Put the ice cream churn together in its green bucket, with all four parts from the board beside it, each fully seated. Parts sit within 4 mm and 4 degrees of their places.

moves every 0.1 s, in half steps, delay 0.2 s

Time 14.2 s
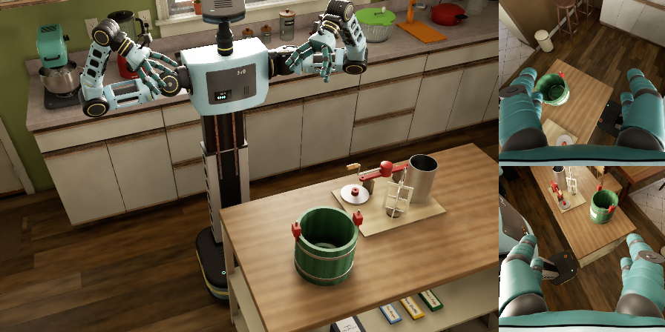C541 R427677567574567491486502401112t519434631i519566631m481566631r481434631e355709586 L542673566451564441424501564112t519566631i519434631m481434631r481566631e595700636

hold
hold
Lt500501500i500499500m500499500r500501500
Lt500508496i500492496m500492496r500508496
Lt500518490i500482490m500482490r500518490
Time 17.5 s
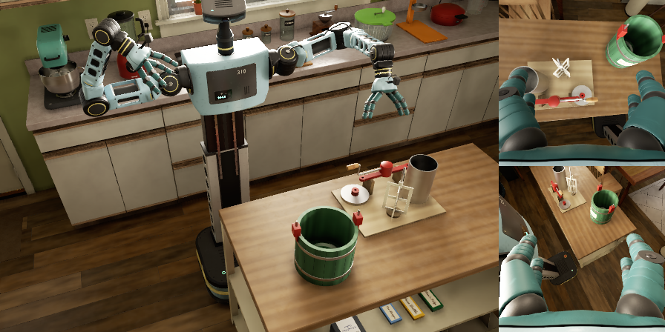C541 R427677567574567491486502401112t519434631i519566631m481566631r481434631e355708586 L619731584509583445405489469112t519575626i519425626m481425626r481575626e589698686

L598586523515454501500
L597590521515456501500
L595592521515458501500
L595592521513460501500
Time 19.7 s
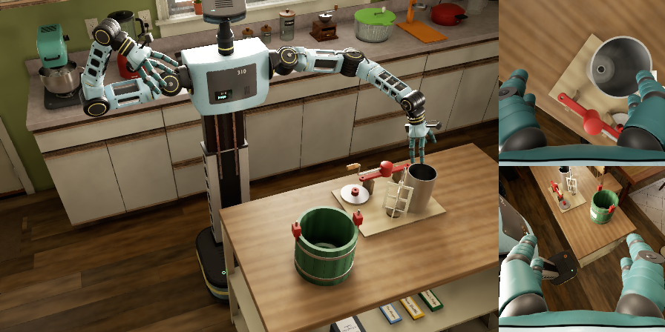C541 R427677567574567491486502401112t519434631i519566631m481566631r481434631e355709586 L665780594532592479445500417112t519575626i519425626m481425626r481575626e597716662

L496498491500496500500
L493498479500490500500
L490500465500482500500
L490504457498474500500
L487510454500468500500
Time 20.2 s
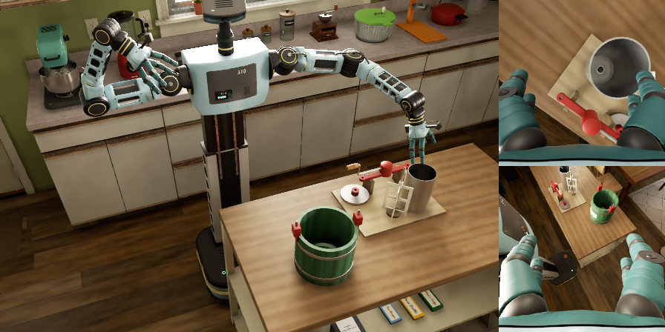C541 R427677568574567491486502401112t519434631i519566631m481566631r481434631e355709586 L664781593533592479446500416112t519575626i519425626m481425626r481575626e597717661

L488512456500466498500
L489518460500464498500
L490520465500464498500e494516446
L491526469500464498500
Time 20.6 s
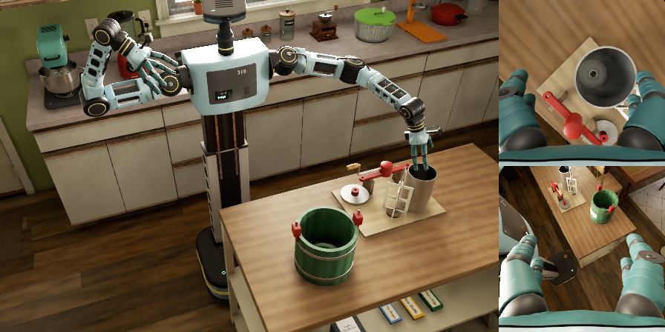C541 R427677567574567491486502401112t519434631i519566631m481566631r481434631e355708586 L663782586535592484459500409112t519575626i519425626m481425626r481575626e597721653

L491528471500464498500
L494534475500464498500
L493538479500466498500
L494538485500470500500
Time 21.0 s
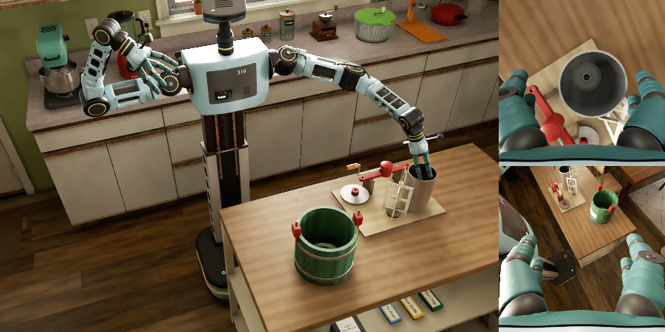C541 R427677567574567491486502401112t519434631i519566631m481566631r481434631e355709586 L662787579538592493483500402112t519575626i519425626m481425626r481575626e595724644

L496534491500476500500
L497530497500480498500
L498526499500486498500
L499518502
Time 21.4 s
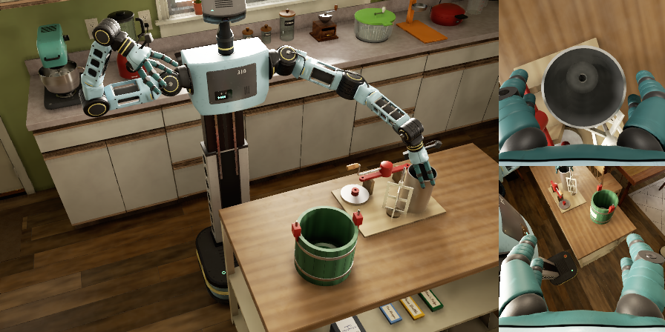C541 R427677567574567491486502401112t519434631i519566631m481566631r481434631e355709586 L661793576539592500500500400112t519575626i519425626m481425626r481575626e592727634

L499508502500496500500
L497502503
hold
hold
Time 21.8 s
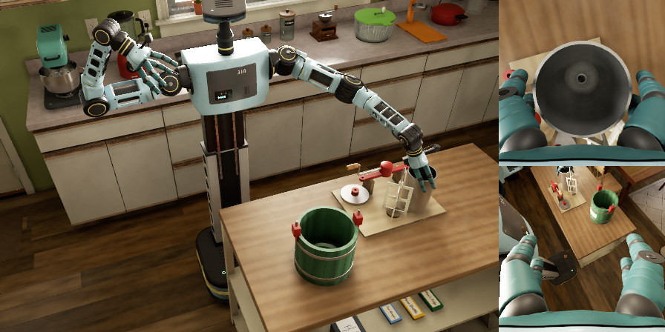C541 R427677567574567491486502401112t519434631i519566631m481566631r481434631e355709586 L661797576539592503508500400112t519575626i519425626m481425626r481575626e590729631

hold
Lt500489506i500513505m500513505r500487505
hold
Lt500489504
Lt500498500i500509502m500509502r500491502
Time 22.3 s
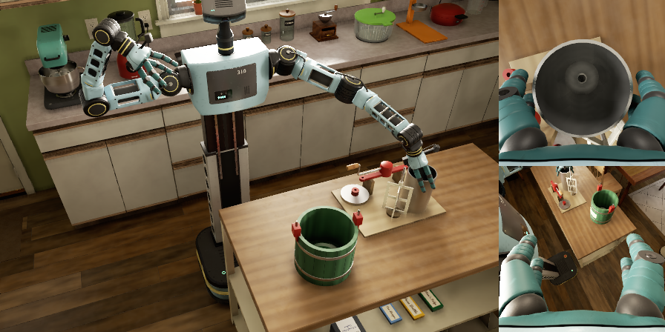C541 R427677567574567491486502401112t519434631i519566631m481566631r481434631e355709586 L661797576539592503508500400112t519573627i519427627m481427627r481573627e590729631

Lt500504499i500503501m500507501r500493501
Lm500506500r500494500
L499498502t500503499m500502500r500500501
Lt500484504i500518504m500514503r500485503
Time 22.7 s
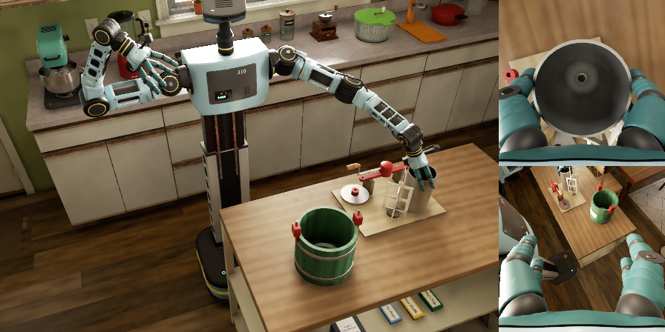C541 R427677567574567491486502401112t519434631i519566631m481566631r481434631e355709586 L661797576539592503508500400112t519567629i519436630m481440631r481561631e590729631

Lt500473506i500534504m500530503r500468504
Lt500467505i500546501m500543500r500455500
Lm500544499r500456499
Lt500473504m500544499r500456499
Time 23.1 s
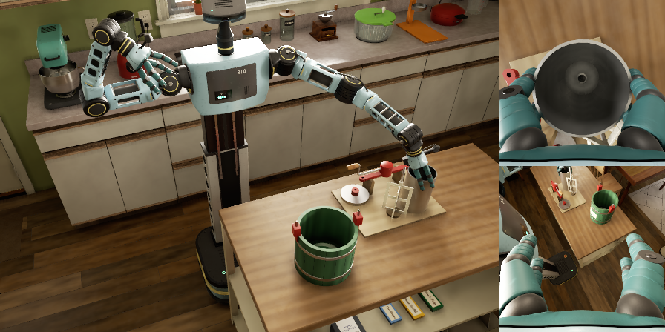C541 R427677567574567491486502401112t519434631i519566631m481566631r481434631e355709586 L661797576539592503508500400109t519564631i519439631m481442631r481559631e590729631

Lm500543499r500458500
Lm500542500
hold
hold
Lm500543499
hold
L501500504
hold
hold
L500500502
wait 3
L500486502
L500470502
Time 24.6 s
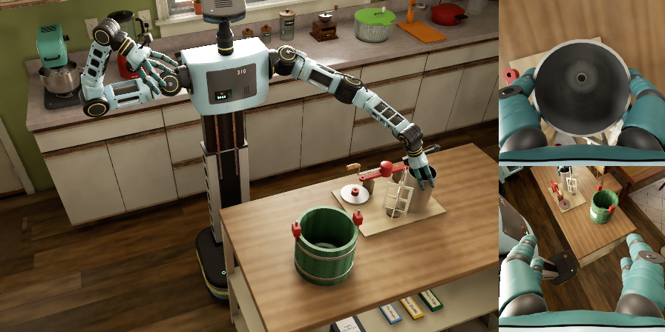C541 R427677567574567491486502401112t519434631i519566631m481566631r481434631e355709586 L661797576538592503508500400107t519562631i519439631m481442631r481558631e590729630

L500446502
L497424505
L495396503
L495378503
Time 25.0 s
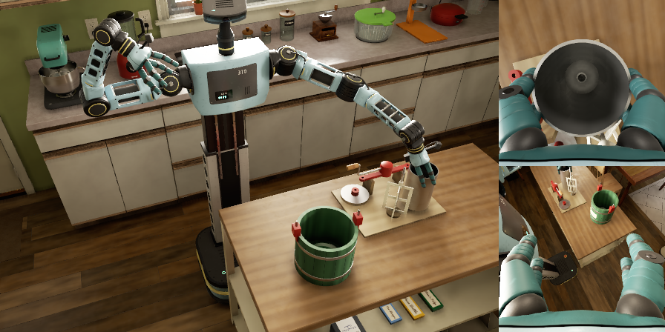C541 R428677567574567491486502401112t519434631i519566631m481566631r481434631e355709586 L662792576539592503508500400107t519562631i519439631m481442631r481558631e591727632

L497368503
L497364503
L496362501
L496360501
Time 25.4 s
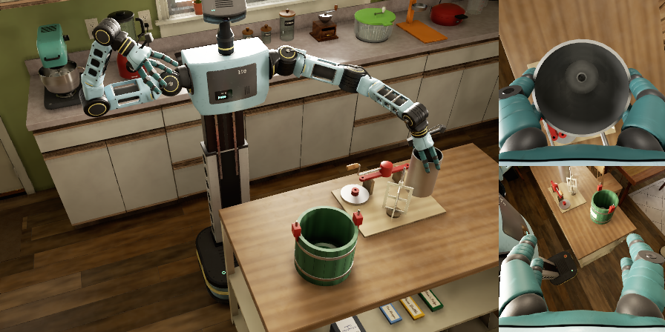C541 R427677568574567491486502401112t519434631i519566631m481566631r481434631e355709586 L661772576539592503508500400107t519562631i519439631m481442631r481558632e594721637

L494360499500504500500
L489360496500510500500
L475366487500518500500
L458374477500524500500
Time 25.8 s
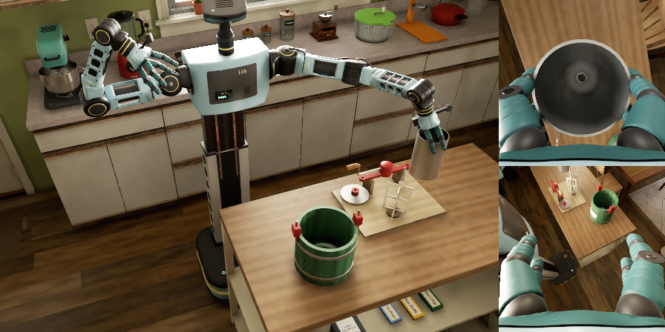C541 R427677567574567491486502401112t519434631i519566631m481566631r481434631e355709586 L661749576539592502507500400107t519562631i519439631m481442631r481558632e595713636

L436388463500530500500
L421402453500534500500t499475504i501546501
L408418441500538500500
L401432437500542500500
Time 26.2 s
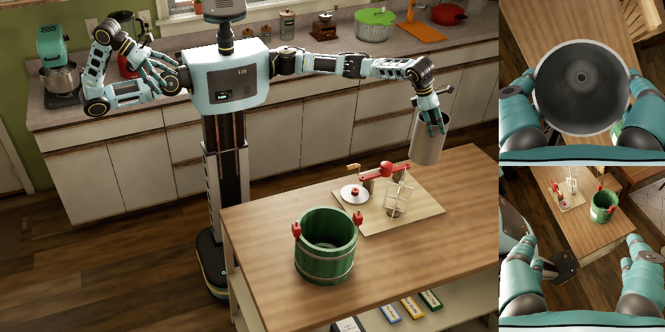C541 R427677567574567491486502401112t519434631i519566631m481566631r481434631e355709586 L654729571539592497492500400107t519562631i519439631m481442631r481558631e595707634

L394448432500544500500
L392460431500546500500i501546501m501544499r501458500
L390470431500546500500
L392478431498546500500
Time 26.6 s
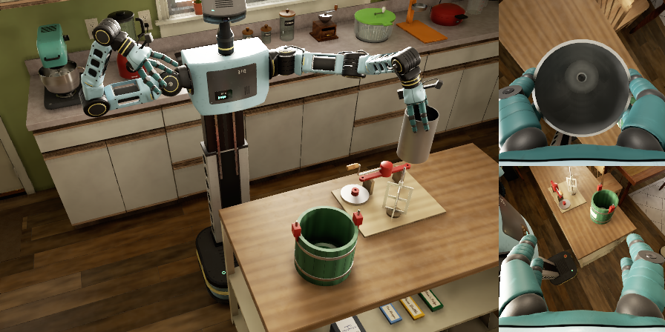C541 R427677567574567491486502401112t519434631i519566631m481566631r481434631e355709586 L637718560538592488468500405107t518562631i519439631m481442631r481558631e594704631

L394484432499548502500m501543499
L396490432499548502500
L396496434500548502500
L396502434500546500500
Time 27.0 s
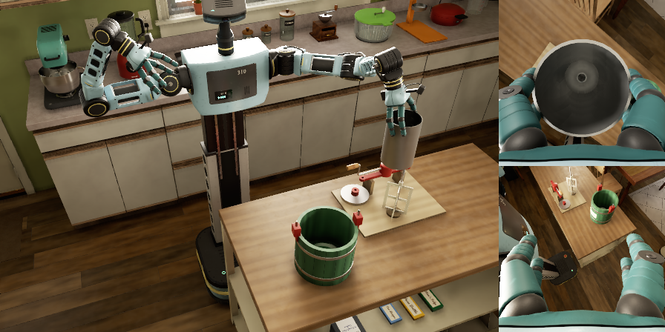C541 R427677567574567491486502401112t519434631i519566631m481566631r481434631e355709586 L619715547533592478443500418107t518562631i519439631m481442631r481558631e592703626

L396508434500546500500
L396512434498546500500
L396516434498548500500
L396522434500546502500
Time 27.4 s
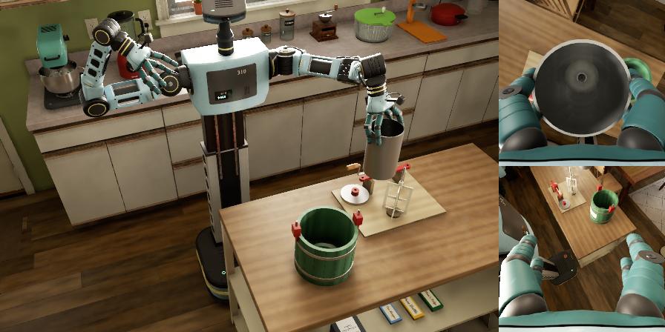C541 R427677567574567491486502401112t519434631i519566631m481566631r481434631e355709586 L602716535526592470423501436107t518562631i519439631m481442631r481558631e588703619

L396530434500546502500
L396536434500544500500
L398544433498544500500
L401554435498542500500
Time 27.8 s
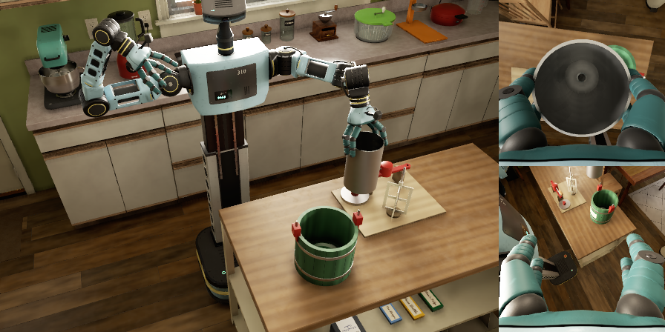C541 R427677567574567491486502401112t519434631i519566631m481566631r481434631e355709586 L584720523516592465409501459107t518562631i519439631m481442631r481558631e583705611

L408566439498538500500
L416574448498534500500t500476504m500544499
L435578460498528500500
L452576472498522500500
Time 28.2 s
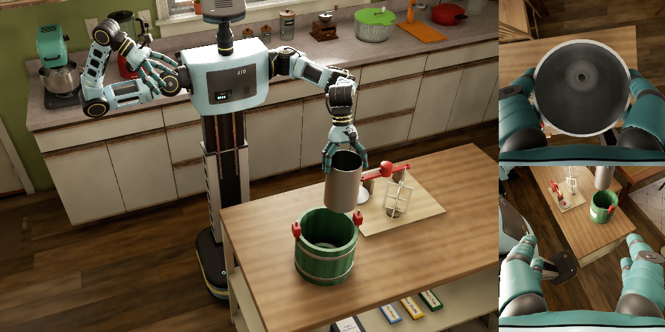C541 R427677567574567491486502401112t519434631i519566631m481566631r481434631e355709586 L567731511507592462402501483107t518562631i519439631m481442631r481558631e576708603

L474564485498514500500
L487550495498510500500
L496530501
hold
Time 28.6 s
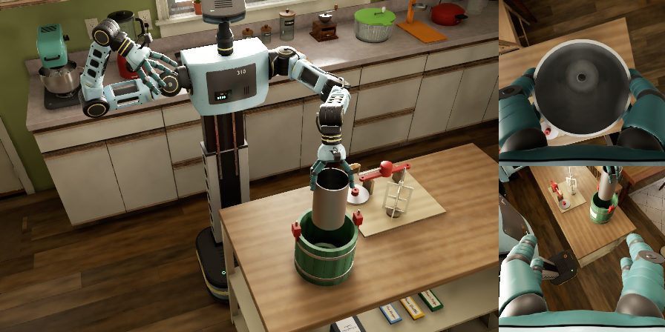C541 R427677567574567491486502401112t519434631i519566631m481566631r481434631e355709586 L559743506503592461400501495107t519562631i519439631m481443631r481558631e572713600

hold
hold
hold
hold
Li500547500m500543499
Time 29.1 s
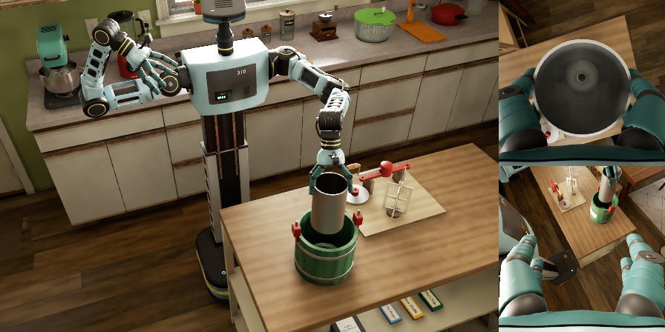C541 R427677567574567491486502401112t519434631i519566631m481566631r481434631e355709586 L558746505502592461400501497107t519562631i519439631m481443631r481558631e572715600

L503496505
L504496507
Lt500477504m500545499
hold
Lm500543499
hold
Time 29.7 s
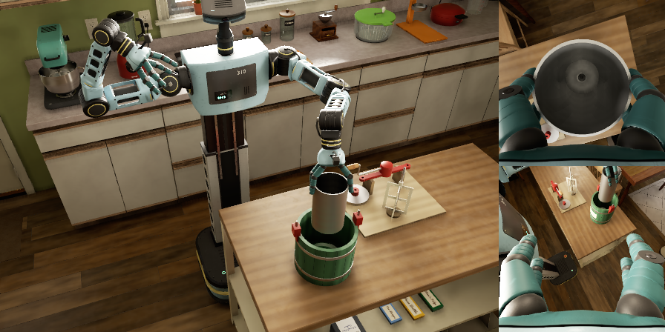C541 R427677567574567491486502401112t519434631i519566631m481566631r481434631e355709586 L559746506502592461400500497107t519562631i519439631m481443631r481558631e572715601

hold
L501510504
L500526502
L500550502502500500500
L502568500
L502588500502500500500
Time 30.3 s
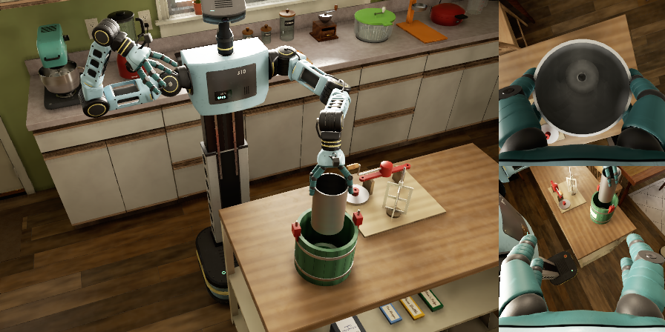C541 R427677567574567491486502401112t519434631i519566631m481566631r481434631e355709586 L559748506502592461400501497107t519563631i519440631m481443632r481558631e572716601

L502598500502500500500
L502606501e486548501
L501608504e483550498
L501606504
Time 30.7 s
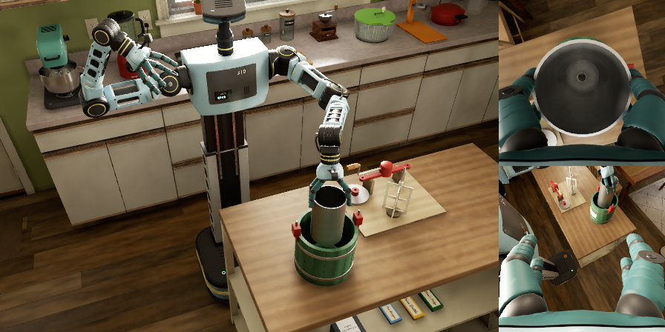C541 R427677567574567491486502401112t519434631i519566631m481566631r481434631e355709586 L559760505502593462400501497107t519563631i519440631m481443632r481558631e571721601

L499598506
L501582506500500500500
L501566506
L501550504
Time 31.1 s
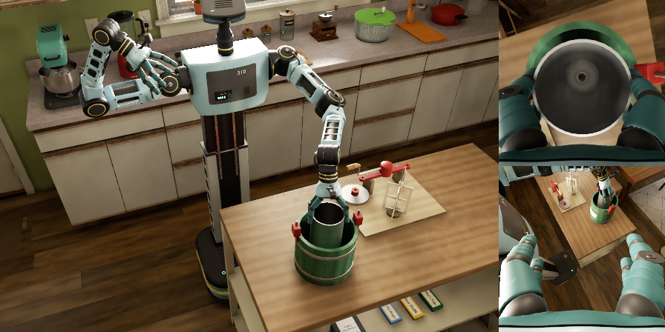C541 R427677567574567491486502401112t519434631i519566631m481566631r481434631e355709586 L559781505502593463400501497107t519563631i519440631m481443632r481558631e569729601

L501540504
L501532504
L499526504
L499518506
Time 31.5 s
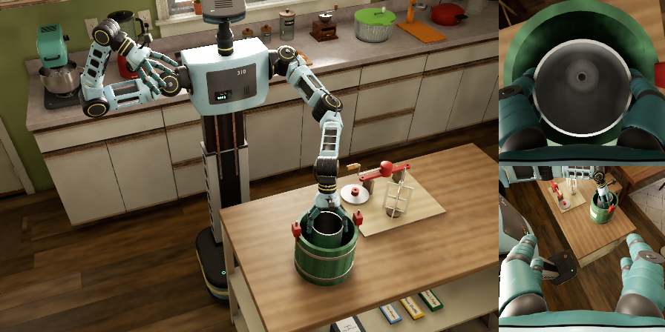C541 R427677567574567491486502401112t519434631i519566631m481566631r481434631e355709586 L559792505502593464400501497107t519563631i519440631m481443632r481558631e566733601

hold
hold
hold
Lt499477504i501547500m501544498
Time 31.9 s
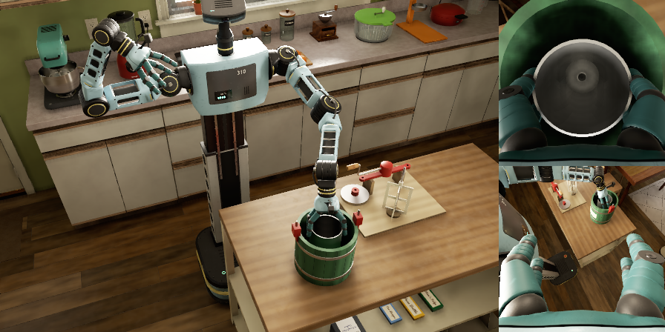C541 R427677567574567491486502401112t519434631i519566631m481566631r481434631e355709586 L559795505502593463400501497107t519563631i519440631m481443632r481558631e565734601

L500500502
hold
hold
Lt500488503i500524504m500522503r500478503
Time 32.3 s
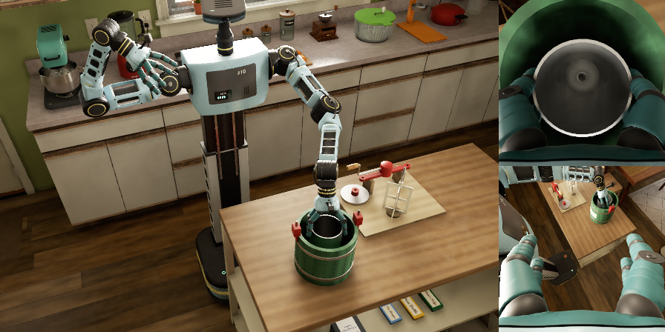C541 R427677567574567491486502401112t519434631i519566631m481566631r481434631e355709586 L559795505502593463400500497107t518563630i519440631m481443632r481558631e565734601

Lt501500500i500501500m500501500r500501500
Lt500502500i500498500m500498500r500502500
L500498502t500504500i500497500m500496500r500504500
L500496502t499509497i500491498m500488497r500510497
L500492502i500491498m500487497r500511497
L501480504t500505498i500492497m500491497
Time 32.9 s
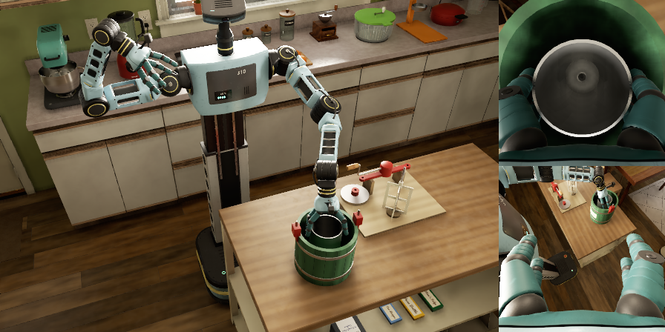C541 R427677567574567491486502401112t519434631i519566631m481566631r481434631e355709586 L559796505502593463400501497112t519567630i519435630m481439631r481563631e565734601

L501464504t500499500i500498499r500503499
L501440504t500498501i500501500
L501424504
L503426503
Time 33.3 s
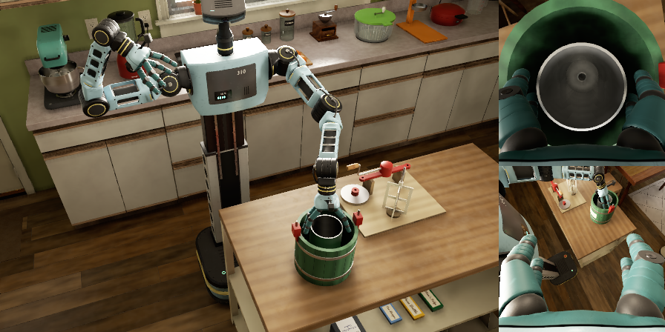C541 R427677567574567491486502401112t519434631i519566631m481566631r481434631e355709586 L559792505502593463400501497112t518572628i519427628m481429628r481572628e566733601

L501440504
L500462502
hold
hold
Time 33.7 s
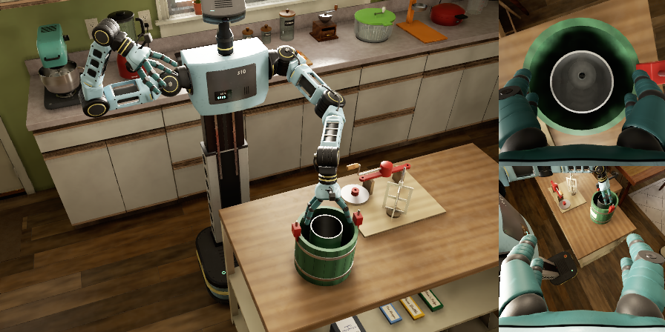C541 R427677567574567491486502401112t519434631i519566631m481566631r481434631e355709586 L559780505502593463400501497112t518571628i519429628m481429628r481571628e569729601

hold
hold
L503484505t500488503i500512503m500512503r500488503
L506466507500496500500
L513442513500492500500r500490502
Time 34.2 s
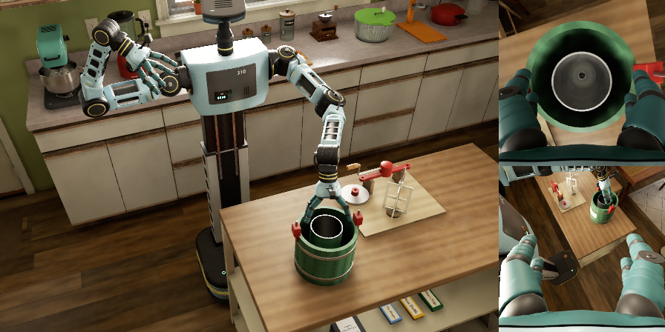C541 R427677567574567491486502401112t519434631i519566631m481566631r481434631e355709586 L559779505502593463400501497112t518571628i519429628m481429628r481571628e569728601

L524426523500488500500t500486501i500514501m500514501r500487501
L542416540498484500500t500488500i500513500m500513500r500488500
L562418555500480500500t500488500i500512500m500512500r500488500
L580430570500476500500t500489500i500512500m500512500r500489500
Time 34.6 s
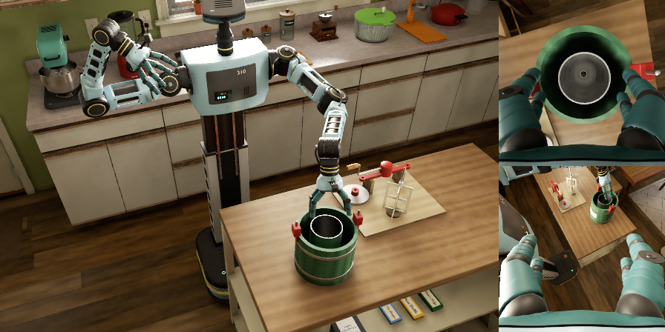C541 R427677567574567491486502401112t519434631i519566631m481566631r481434631e355709586 L561771506503593463400501493101t518558631i519441631m481441631r481558631e572725602

L590446578500474500500t500488500i500512500m500512500r500489500
L597464582500472500500t500488500i500512500m500512500r500489500
L599474584500470500500t500489500i500512500m500512500r500489500
L600484586500468500500t500488500i500512500m500512500r500488500
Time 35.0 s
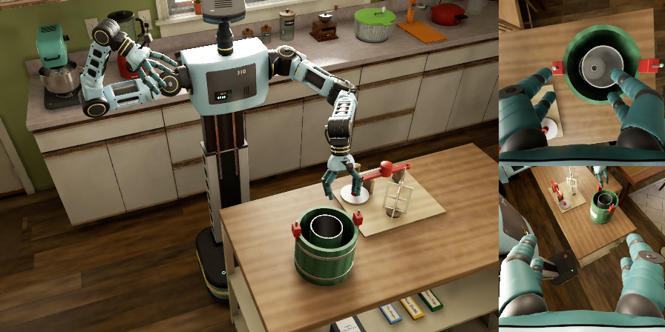C541 R427677567574567491486502401112t519434631i519566631m481566631r481434631e355709586 L573758516509592463402501480070t518542631i519456631m481456631r481545631e582721611

L600492586500468500500t500488500i500512500m500512500r500488500
L600500588500468500500t500489500i500512500m500512500r500488500
L600506588500468500500t500494500i500507500m500507500r500489500
L600510586500468500500t500496500i500505500m500505500r500494500
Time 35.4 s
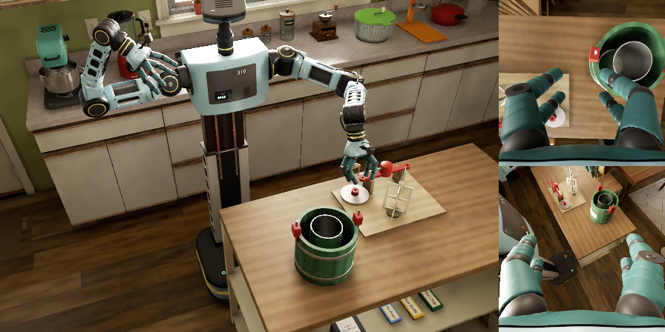C541 R427677567574567491486502401112t519434631i519566631m481566631r481434631e355709586 L590755530515592464407501463042t518528631i519469631m481469631r481532631e590720625

L599516584500468500500r500498499
L598522584500470500500t500495498i500507498m500507498r500494498
L598526584500470500500t500500499i500502500m500502500r500498500
L595530583500472500500t500501500
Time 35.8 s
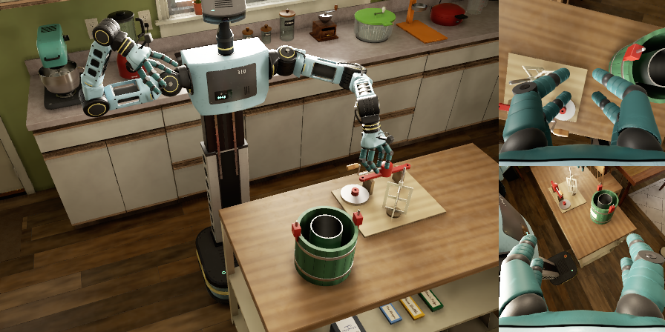C541 R427677567574567491486502401112t519434631i519566631m481566631r481434631e355709586 L607757544522592467416500446028t518521631i519477631m481477631r481523631e595719638

L595534581500474500500m500499501
L585540573500480500500
L572544563500484500500
L552544547500488498500
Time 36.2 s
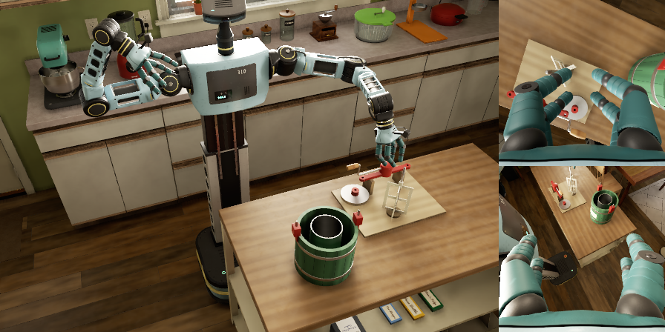C541 R427677567574567491486502401112t519434631i519566631m481566631r481434631e355709586 L624762558526592471426500432025t518520631i519479631m481479631r481520631e597717650

L532538532500492498500
L516524517
hold
L500502502500498500500
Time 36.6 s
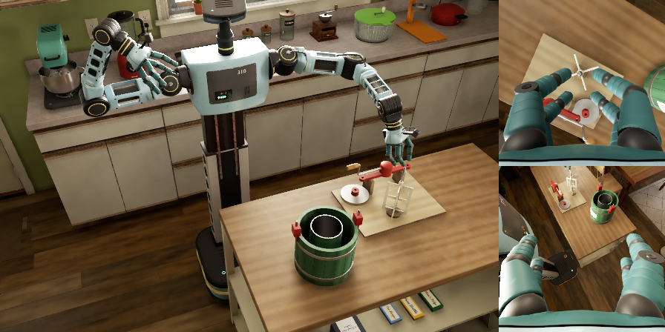C541 R427677567574567491486502401112t519434631i519566631m481566631r481434631e355709586 L635769567529592473432500427026t518521631i519479631m481479631r481521631e597717656

hold
hold
L499498502
hold
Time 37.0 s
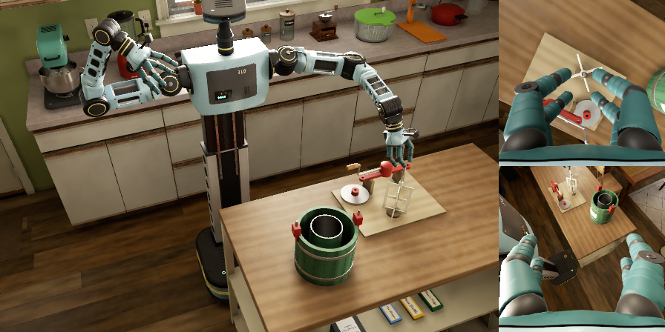C541 R427677567574567491486502401112t519434631i519566631m481566631r481434631e355709586 L635771568529592473433500426026t518521631i519479631m481479631r481521631e597717656

hold
L496498501
hold
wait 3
L499510502
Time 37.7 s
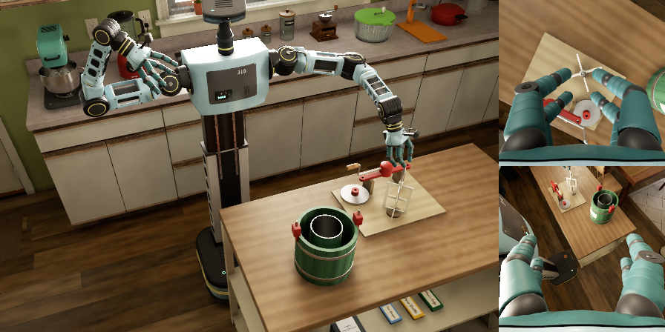C541 R427677567574567491486502401112t519434631i519566631m481566631r481434631e355709586 L635771568529592473433500426026t518521631i519479631m481479631r481521631e597717656

L499522502
L499540502
L499550502
L499554502
L499548502
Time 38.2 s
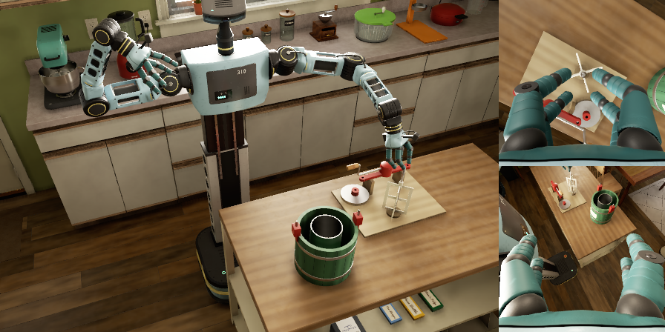C541 R427677567574567491486502401112t519434631i519566631m481566631r481434631e355709586 L635774567529592473433500426026t518521631i519479631m481479631r481521631e597718656

L499540502
L499530504500500500500
L499518504
hold
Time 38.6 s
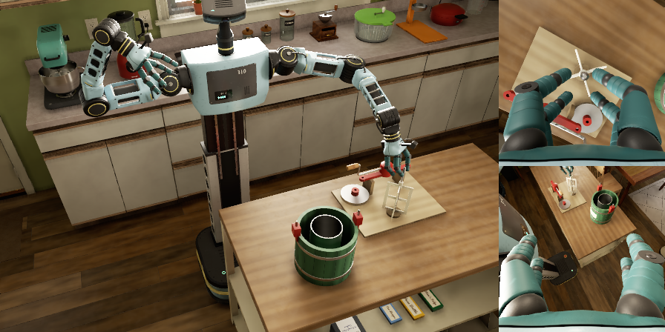C541 R427677567574567491486502401112t519434631i519566631m481566631r481434631e355709586 L635783567529592473433500426026t518521631i519479631m481479631r481521631e597720655

hold
L498500500
hold
hold
L499498502
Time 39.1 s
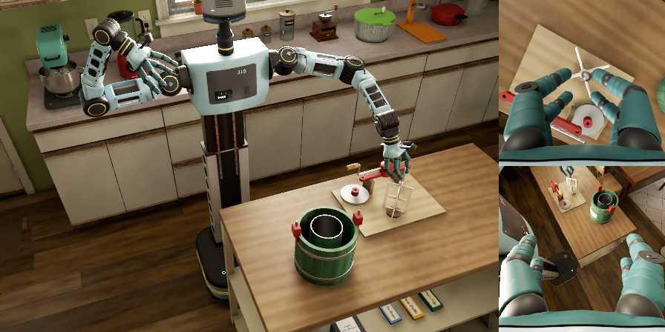C541 R427677567574567491486502401112t519434631i519566631m481566631r481434631e355709586 L635786568529592473433500426026t518521631i519479631m481479631r481521631e596721654

Lt500495500i500505500m500505500r500495500
L499500502
Lt500495500i500505500m500506500r500494500
Lt500495500i500505500m500506500r500494500
Lt500495500i500505500m500506500r500495500
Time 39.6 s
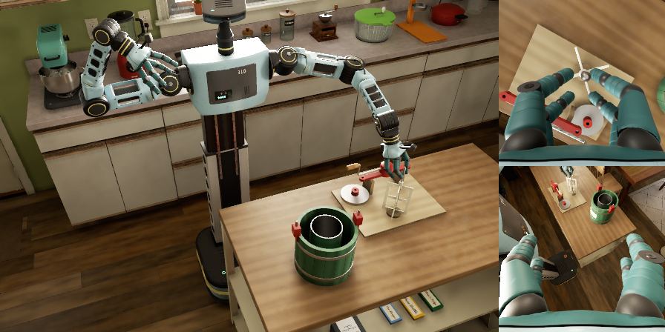C541 R427677567574567491486502401112t519434631i519566631m481566631r481434631e355709586 L635786568529592473433500426019t518517631i519482631m481482631r481518631e596721654

Lt500495500i500505500m500506500r500494500
Lt500495500i500505500m500506500r500494500
Lt500495500i500505500m500506500r500494500
Lt500501500i500501500m500506500r500494500
